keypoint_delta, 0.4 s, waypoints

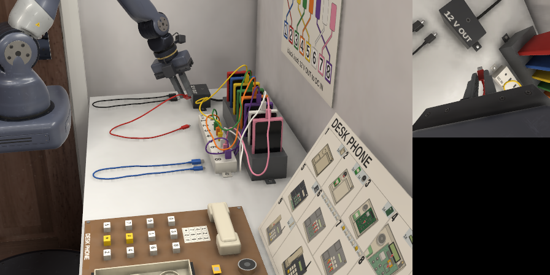R -69 653 1625, 37 93 4, 90 -35 -24, 15. Base. Camera 1535, 0 44 90, 100 1 0

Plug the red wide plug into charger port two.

R530495552496489415471502435 B500500500
